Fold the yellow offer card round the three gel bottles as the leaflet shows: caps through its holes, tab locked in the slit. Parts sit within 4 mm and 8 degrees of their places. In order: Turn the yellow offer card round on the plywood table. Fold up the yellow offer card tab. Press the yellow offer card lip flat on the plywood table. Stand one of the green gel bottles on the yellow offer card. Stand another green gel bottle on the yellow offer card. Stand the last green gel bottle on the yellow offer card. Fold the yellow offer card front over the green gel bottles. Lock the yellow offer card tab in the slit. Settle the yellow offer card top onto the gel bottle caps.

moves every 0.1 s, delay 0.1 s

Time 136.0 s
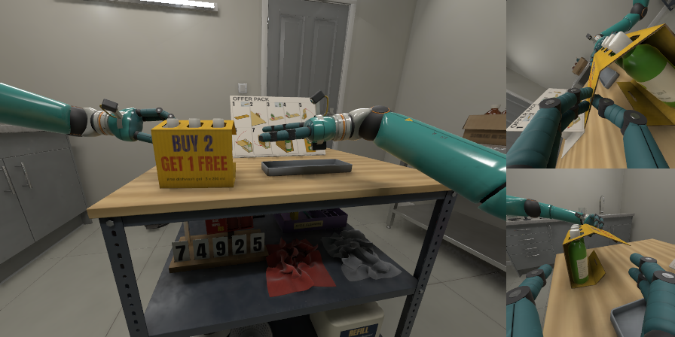C515 R508507353401511513513500599114t500434645i512565647m488565647e589526279 L448505366599507511501580440000t500508645i512496646m488493646e389481288 E498515

L500512498481500500500
L500510497482500500500
L500509496482500499500
L500509496482500499500
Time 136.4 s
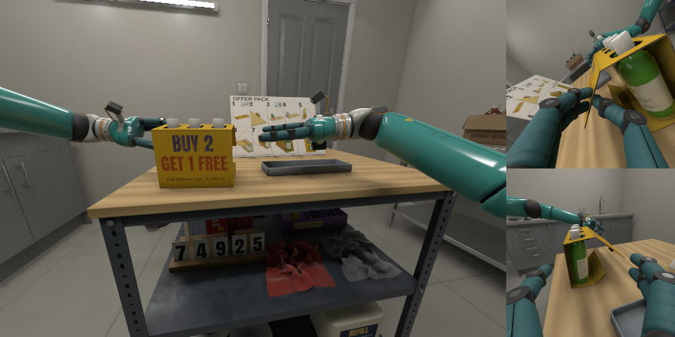C515 R508507353401511513513500599114t500434645i512565647m488565647e589526279 L448510365599510509501561421000t500508645i512496646m488493646e390481289 E498515

L500509496482500500500
L500508495482500500500
L500506494483500499500
L500503496489500499500
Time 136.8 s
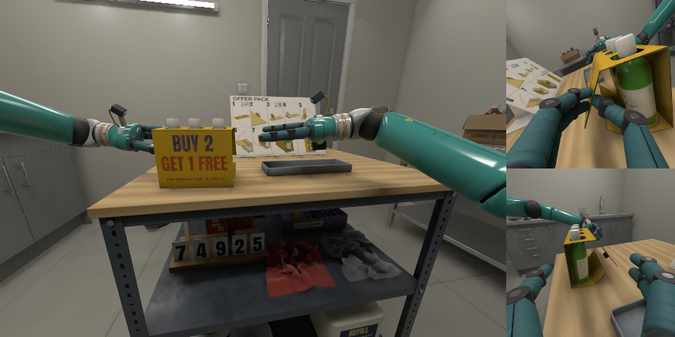C515 R508507353401511513513500599114t500434645i512565647m488565647e589526279 L448514363599511507502538408000t500508645i512496646m488493646e390482289 E498515

hold
hold
hold
R495507500501498498500 L500502499499500500500
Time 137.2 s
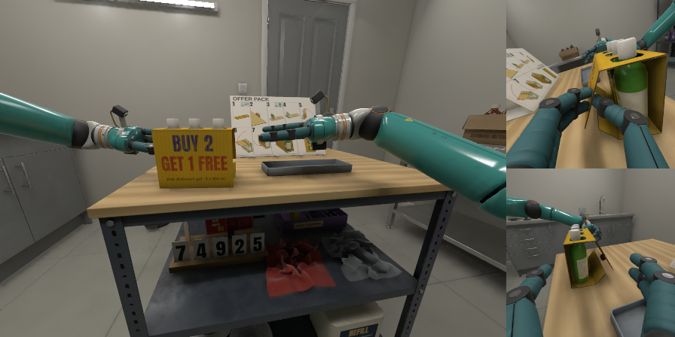C515 R508507353401511513513500599114t500434645i512565647m488565647e589526279 L448514363599511506502532405000t500508645i512496646m488493646e390482289 E498515

R489514500503497494500 L500504499
R484521500504495491500 L500505498498500500500
R482525500505494489500 L500504498497500500500
R481525500506494489500 L500503497494500500500
